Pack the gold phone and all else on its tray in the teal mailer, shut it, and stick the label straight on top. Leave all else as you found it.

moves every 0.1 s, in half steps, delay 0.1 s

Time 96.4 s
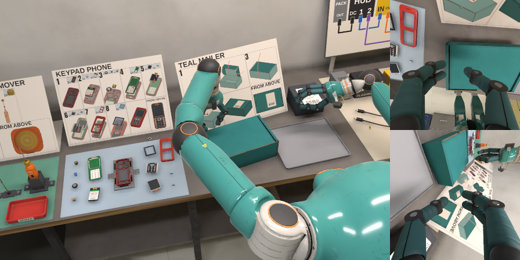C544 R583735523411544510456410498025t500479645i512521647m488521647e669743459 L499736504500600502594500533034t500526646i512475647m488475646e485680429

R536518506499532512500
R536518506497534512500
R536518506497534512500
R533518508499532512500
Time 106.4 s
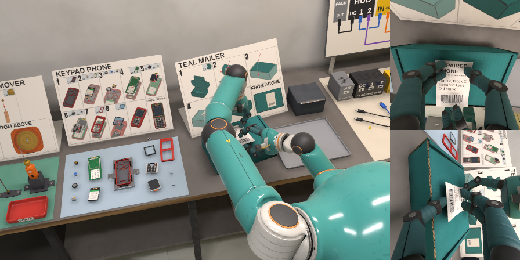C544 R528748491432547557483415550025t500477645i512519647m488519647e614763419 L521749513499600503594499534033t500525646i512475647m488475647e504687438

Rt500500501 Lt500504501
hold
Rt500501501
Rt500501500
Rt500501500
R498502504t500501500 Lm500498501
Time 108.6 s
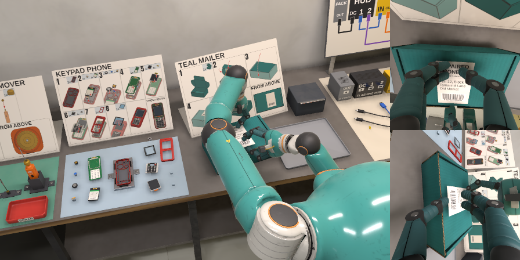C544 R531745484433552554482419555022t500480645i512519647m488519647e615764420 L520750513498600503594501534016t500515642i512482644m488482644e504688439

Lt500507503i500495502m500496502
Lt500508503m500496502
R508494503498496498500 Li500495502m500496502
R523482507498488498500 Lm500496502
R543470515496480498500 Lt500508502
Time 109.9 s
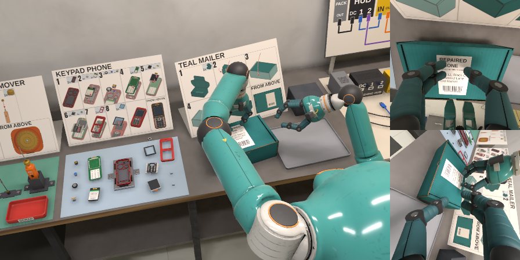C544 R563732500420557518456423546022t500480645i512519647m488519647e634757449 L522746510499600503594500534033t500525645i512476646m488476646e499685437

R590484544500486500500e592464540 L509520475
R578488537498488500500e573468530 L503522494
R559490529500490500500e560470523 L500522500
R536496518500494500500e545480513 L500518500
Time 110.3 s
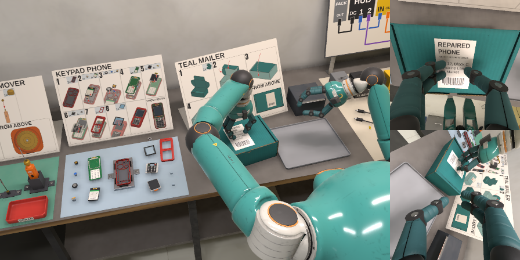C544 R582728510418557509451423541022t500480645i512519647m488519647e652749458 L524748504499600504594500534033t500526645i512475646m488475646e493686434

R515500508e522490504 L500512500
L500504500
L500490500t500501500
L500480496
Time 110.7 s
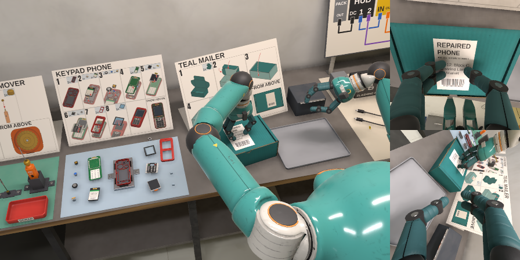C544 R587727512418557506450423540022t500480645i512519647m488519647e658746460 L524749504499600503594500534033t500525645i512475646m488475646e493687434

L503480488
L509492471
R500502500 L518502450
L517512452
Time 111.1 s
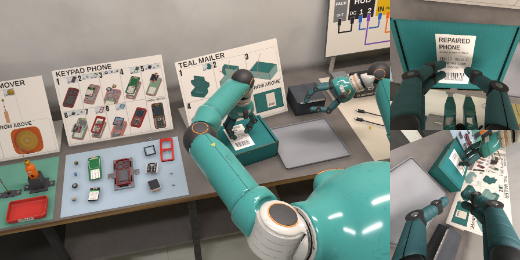C544 R587727512418557506450423540022t500480645i512519647m488519647e658746460 L525746501499600503594500534034t500526645i512475646m488475646e491685433

L509520475
L503522494
L500520502
L500516502
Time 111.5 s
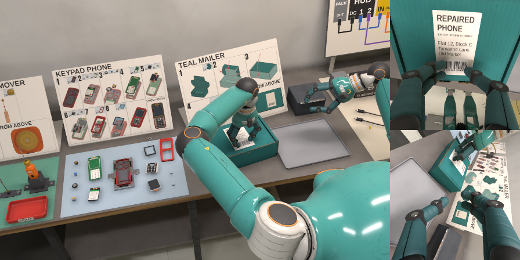C544 R587727512418557506450423540022t500480645i512519647m488519647e658746460 L527749494499600504594500534034t500526645i512475646m488475646e487686430

L500512500
hold
Lt500500501
hold
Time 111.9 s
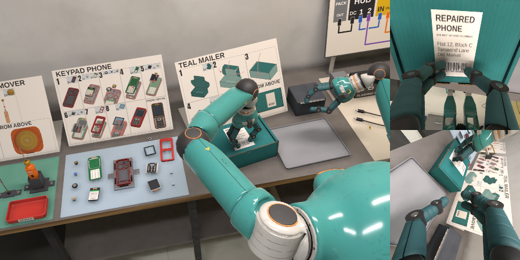C544 R587728512418557506450423540022t500480645i512519647m488519647e658746460 L527750495499600504594500534034t500526645i512475646m488475646e487687430

Li500500501
Lt500501501m500501501
Rt500492500i500508500m500508500 L498502500t500511501i500490501m500491501
Rt500484500i500517500m500517500 L496480500t500518500i500484500m500484500
Rt500483500i500518500m500517500 L482454496t500519500i500482500m500483500
L461434490t500508499i500492499m500492499
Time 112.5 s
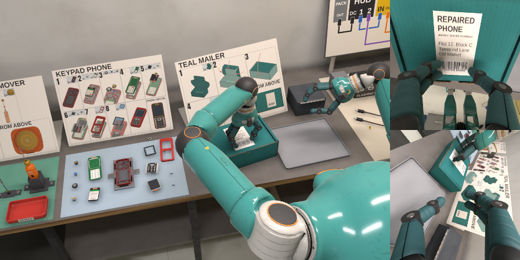C544 R587728512418557506450423540043t500469646i512529647m488529647e658747460 L527747494499600503594500534056t500538646i512465647m488465647e486686430

L437436483t500499500i500499500m500499500
L418446477i500503500m500502500
L408454476t500497500m500502500
L408456476
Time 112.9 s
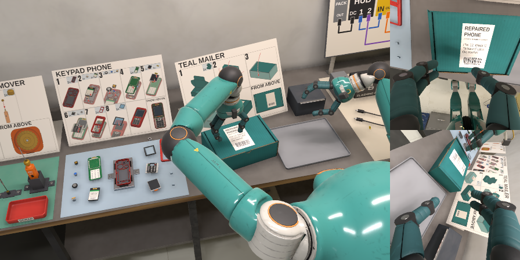C544 R587728512418557506450423540059t500461646i512538647m488537647e658746460 L512734490499600504594500534062t500540646i512461647m488461647e478679424

L410456478498500500500
L412458478
L426464482
L441472484
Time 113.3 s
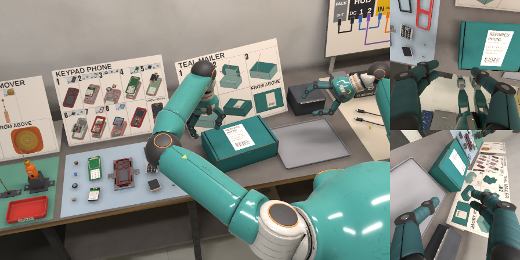C544 R587728512418557506450423540059t500461646i512538647m488537647e658746460 L492724485499600503594500534061t500539646i512462647m488461647e470674414

L465484490
L486494496
hold
hold
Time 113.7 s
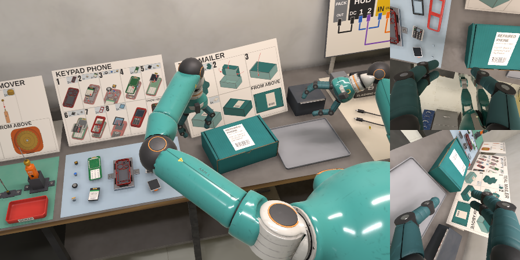C544 R587728512418557506450423540059t500461646i512538647m488537647e658746460 L486721483499600503594500534061t500539646i512462647m488461647e467673410

hold
hold
hold
R500500498
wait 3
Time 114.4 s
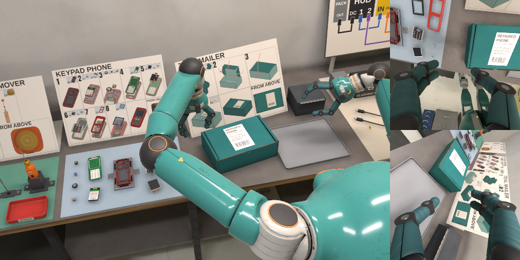C544 R587728512418557506450423540059t500461646i512538647m488537647e658746460 L486721484499600503594500534061t500539645i512462647m488461647e467673410

hold
hold
hold
hold
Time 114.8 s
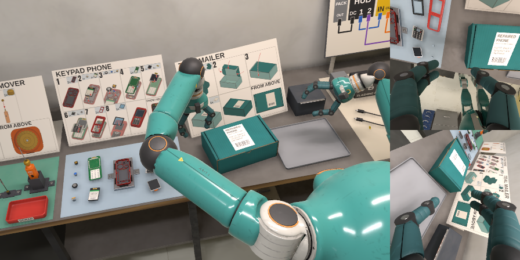C544 R587728512418557506450423540059t500461646i512538647m488537647e658747460 L486721484499600503594500534061t500539645i512462647m488461647e467673410

hold
hold
hold
hold
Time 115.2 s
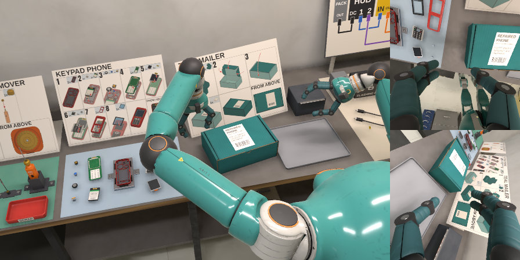C544 R587728512418557506450423540059t500461646i512538647m488537647e658747460 L486721484499600503594500534061t500539645i512462647m488461647e467673410

done
